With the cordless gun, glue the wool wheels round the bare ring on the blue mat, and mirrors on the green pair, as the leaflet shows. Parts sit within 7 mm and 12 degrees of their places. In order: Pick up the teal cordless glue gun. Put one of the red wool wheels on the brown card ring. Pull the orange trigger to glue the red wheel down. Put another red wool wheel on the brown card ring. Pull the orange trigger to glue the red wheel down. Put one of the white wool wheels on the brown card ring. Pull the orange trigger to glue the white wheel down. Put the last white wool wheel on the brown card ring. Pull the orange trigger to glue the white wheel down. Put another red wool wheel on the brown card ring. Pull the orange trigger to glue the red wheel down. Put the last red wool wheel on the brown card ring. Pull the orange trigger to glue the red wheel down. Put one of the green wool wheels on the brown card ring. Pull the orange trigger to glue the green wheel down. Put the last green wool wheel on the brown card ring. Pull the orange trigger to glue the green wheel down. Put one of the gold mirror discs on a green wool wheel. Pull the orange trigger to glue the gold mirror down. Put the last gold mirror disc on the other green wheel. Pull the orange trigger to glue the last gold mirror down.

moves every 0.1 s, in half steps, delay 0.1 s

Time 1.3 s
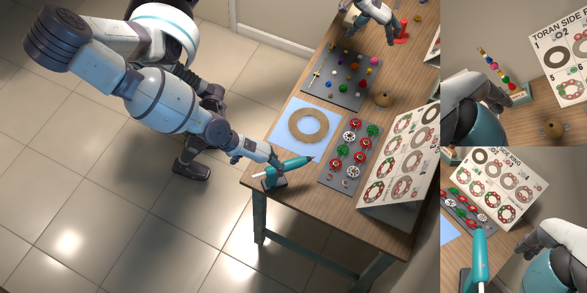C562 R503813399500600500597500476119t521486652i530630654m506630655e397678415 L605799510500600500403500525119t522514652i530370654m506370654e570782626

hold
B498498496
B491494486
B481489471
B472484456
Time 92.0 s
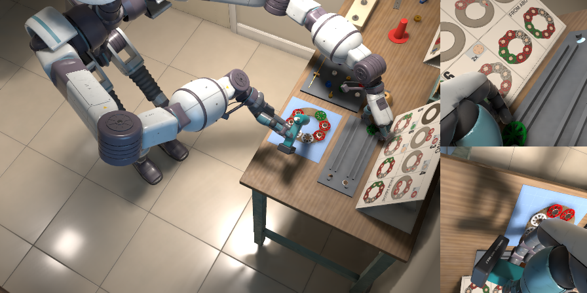C562 R532828436575512435521589541039t525550654i533597656m505621654e414751392 L614867457502600497452504588021t524471633i525414635m508445591e533804572

L496480502500502500500t501496499i501505499m500500496
L489462505500506500500t501496499i501506498m500500496
L472454516500518500500t500495499i501507498m500500496
L451464528500530500500t500494498m500500496
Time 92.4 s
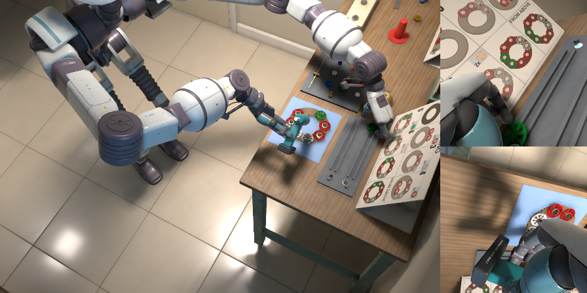C562 R532829436575512435521589541039t525550654i533597656m505621654e414751392 L612861458502600497457504590021t524471634i525414636m508445586e534803575

L438478537500536500500
L432492540500538502500t500492497i501508497m500500496e495492558
L428498540500538504500
R500500504 L426502540500538504500i501509496m500499497
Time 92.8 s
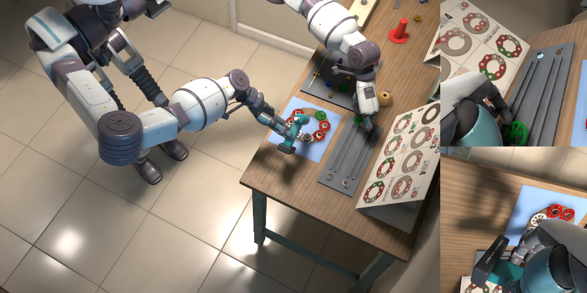C562 R532828436575512435521589541039t525550654i533597656m505621654e414751392 L600858465502600496478504598021t524471634i525414636m508445582e533801584

R504506526e519498514 L426502540500540502500
R509514555 L428502542500540502500m500499498
R518524572 L428502542502538504500
R522532570 L432504540502536504500
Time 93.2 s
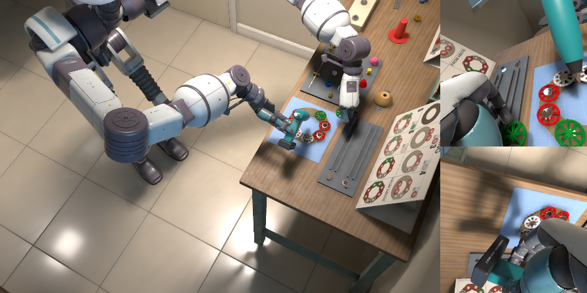C562 R533830443575512435521589541039t525550654i533597656m505621654e417751395 L585858472501600496506504600022t524471634i525414636m508444580e530801595

R523532554 L441502533502532502500
R521526538500500498500 L454502524500526502500
R510516519 L471500513500516504500
hold
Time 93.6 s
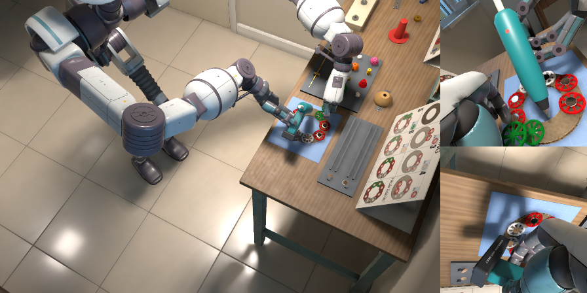C562 R538837453575511435522589541039t525550654i533597656m505621654e427758402 L574859478500600496526504597022t524471634i525414636m508444579e528800601

hold
hold
Rt504523491m501486501
R500498500
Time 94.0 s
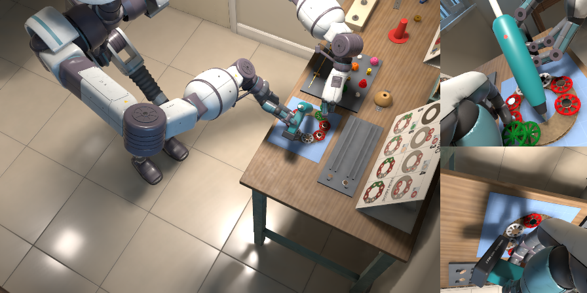C562 R538837453575511435522589541037t525550654i533597656m505618654e427759403 L573859478499600496527504596022t524471634i525414636m508444579e528801601

hold
Rm500488499
Rm500485498
Rt504524490m500483497
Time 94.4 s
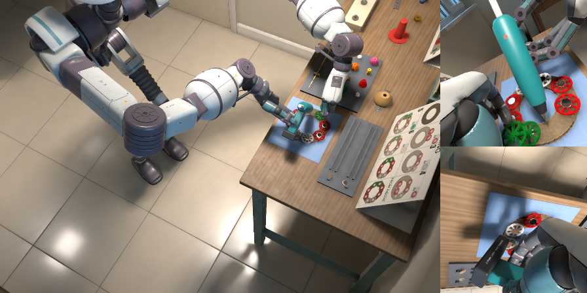C562 R538837453575511435522589541032t524550654i533597656m506608654e427759403 L573859479499600496527504596022t524471634i525414636m508444579e528801601

hold
hold
Rt504525490m501503501
Rm501506502
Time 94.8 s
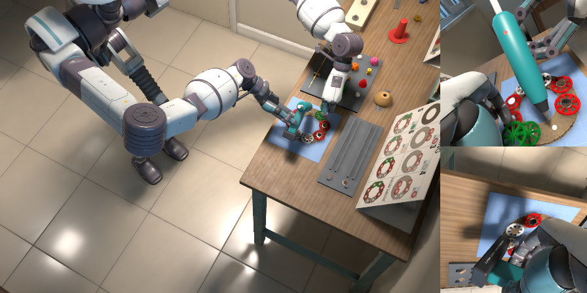C562 R538837453575511435522589541032t525549654i533596655m505605654e427759403 L573859479499600496527504596022t524471634i525414636m508444579e528801601

Rm502508502
Rt504525490m501501501
Rm501494499
Rt506524490m500490498
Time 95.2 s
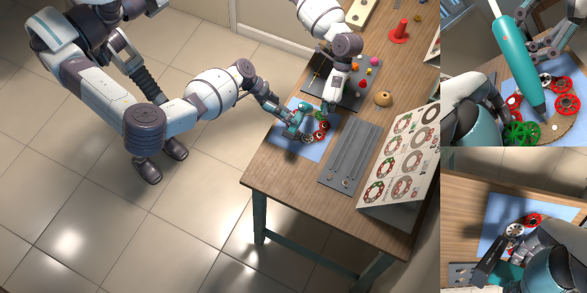C562 R538837453575511435522589541036t523549654i533596656m507614656e427759403 L573859479499600496527504596022t524471634i525414636m508444579e528801601

Rm500499500
Rm500513500
Rm500517499
Rm500517498
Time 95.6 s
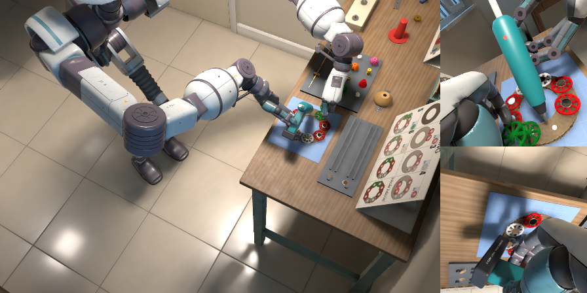C562 R538837453575511435522589541038t524550654i533597656m507619655e427759403 L573859479499600496527504596022t524471634i525414636m508444579e528801601

Rm500503500
Rt507522491m500494501
Rt508522491m500490502
hold
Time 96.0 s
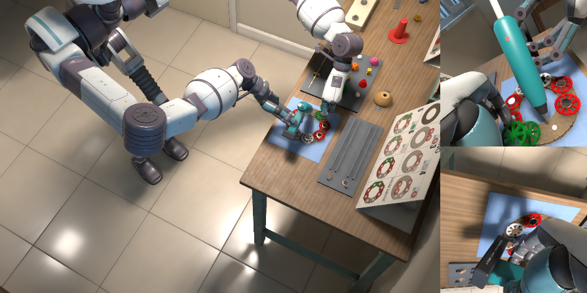C562 R538837453575511435522589541039t524550653i533597656m507623655e427759403 L573859479499600496527504596022t524471634i525414636m508444579e528801601

hold
hold
R496496498 L496502502
R482480480 L475506508
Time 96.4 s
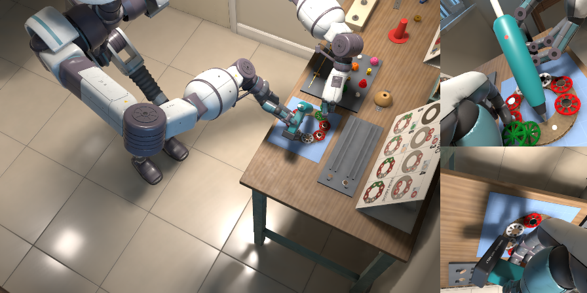C562 R538837453575511435522589541038t525550653i533597656m507620656e427759403 L573859479499600496527504596022t524471634i525414636m508444579e528801602

R461462464e459464468 L451512514500500498500e493488534
R431458464e443458459 L434520516e490486541
R408468476e440468458 L432526516
R407478486 L455534512500500500500
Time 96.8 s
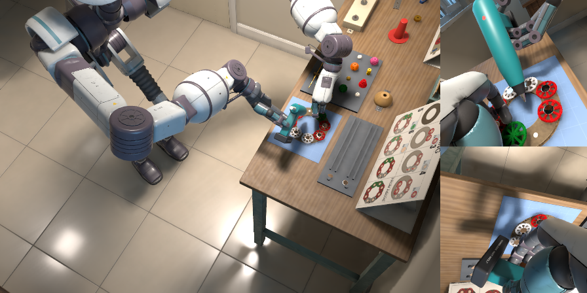C562 R528831447575511435522589541038t525550653i533597656m507620656e420753397 L563862481500600497527503596022t524471634i525414636m508444579e527799607

R425484489 L483536507
R456490494 L500532500
L502522498
L500510500
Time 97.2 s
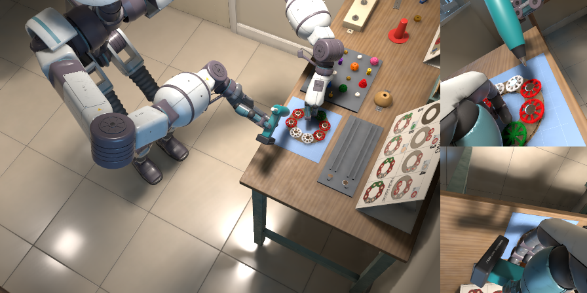C562 R515828445576511436522588541038t525550653i534597656m507620656e410750390 L559869482500600497527503596022t524471634i525414635m508444579e525800610

hold
R500500500
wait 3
L500504500t500496499i501505499
L500502500t500501500i500501500
L500500500i500499500
hold
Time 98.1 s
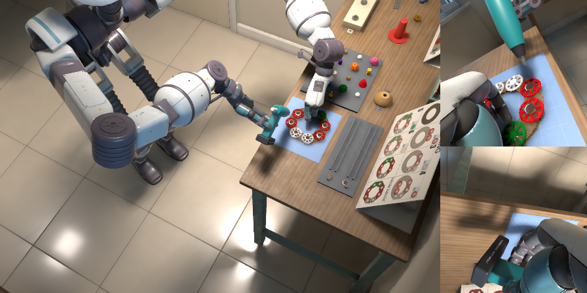C562 R515828445575511435522589541038t525550653i534597656m507620656e410750390 L559869482500600497527503596022t524472633i525414635m508444579e525800610

L500498500
L500494500
L500486500m500501503
L500482498500498500500t500499500m500501507
L501480490500492502500m500500507
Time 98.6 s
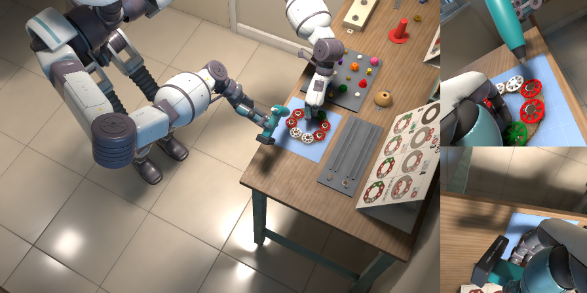C562 R515828445575511435522589541038t525550653i534597656m507620656e410750390 L559868482500600497527503596023t524472633i525413635m508444580e525800610

L502478478500484502500m500500508
L505474464500476504500m500500507
L508474453500470504500e508494477
L511484443500464504500m500500503
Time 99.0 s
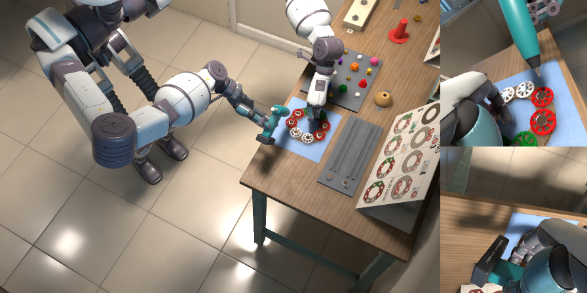C562 R515828445575511435522589541038t525550653i534597656m507620656e410750390 L560863478498600496517504599022t524471633i525413635m508445590e526800609

L514492437500462504500
L510502435499462506500
L512498433498460504500
L512500433498460504500
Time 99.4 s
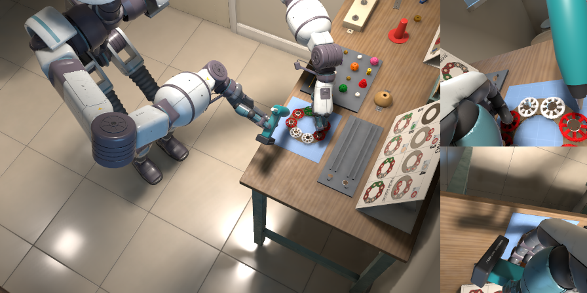C562 R515828445575511435522589541038t525550653i534597656m507620656e410749390 L562861465495600496491504599021t524471633i525413635m508445592e528801601

L510500431498462502500
L512500431498462502500
L512500433498460504500
L512502433500460504500e508514436
